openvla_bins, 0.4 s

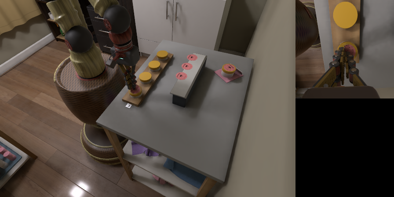R -66 -62 749, 10 66 75, 88 30 -38, 0. Base. Camera 601, -7 -65 -76

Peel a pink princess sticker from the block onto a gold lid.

128 129 129 129 126 130 1 128 128 128
